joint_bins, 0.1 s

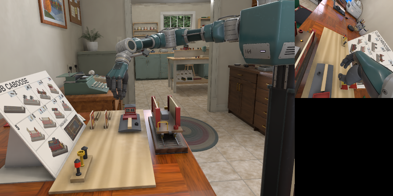R joints 84 52 -92 86 102 -49 -25, 606 -184 157, -1 1 -100, 60 80 1, 24, tips 15 27 124, 24 66 126, 6 66 125, -10 40 66, -21 39 60. Torso joints 673. Base. Camera 764 716 358, -28 -93 -23, -96 29 -3

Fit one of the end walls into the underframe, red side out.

138 128 116 132 106 132 173 63 128 128 128 128 128 128 128 128 128 128 128 128 128 128 128 123 128 128 128
